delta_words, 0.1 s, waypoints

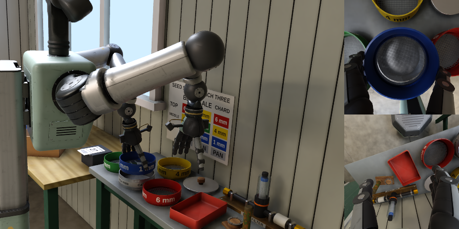R 90 480 1238, 0 100 0, -43 0 90, 126, tips 0 -75 145, 23 74 147, 0 74 147, -23 74 147. L -112 615 1526, 20 97 12, 49 1 -87, 126, tips 0 84 140, 23 -82 142, 0 -85 140, -23 -82 142. Base. Camera 720, 2 26 97, 100 -6 0

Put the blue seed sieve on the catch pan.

R away 1 L left 1 down 13 tipaway 0t500482507i500509504m500512505r500508504 B500500500
